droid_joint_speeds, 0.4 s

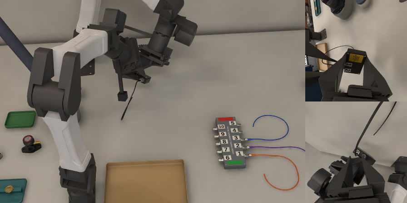R joints 68 -2 112 34 102 -26, 248 24 127, 41 46 -79, -91 10 -41, 28. L joints 30 19 99 77 54 -3, 230 87 101, -47 -41 -78, 32 74 -59, 49. Camera 226 -893 931, 4 71 -71, 99 -11 -4

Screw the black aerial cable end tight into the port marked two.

[0.49, -0.24, 0.92, -1.07, 0.80, -1.76, 0.63, 0.00, 0.00, 0.00, 0.00, 0.00, 0.00, 0.48]
